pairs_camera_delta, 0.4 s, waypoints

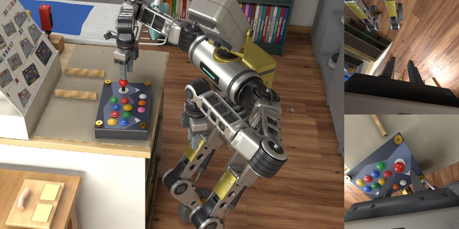R -174 -160 1809, -4 76 65, 36 -59 72, 44. L 68 86 1529, -4 76 65, 22 64 -74, 34. Base. Camera 2071, 4 -76 -65

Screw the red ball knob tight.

R: position x=+53 y=-26 z=-28 rotation rx=+0.2 ry=+0.0 rz=-0.1 | L: position x=+0 y=+0 z=+0 | base forward=+0 left=+0 turn_left=+0.0
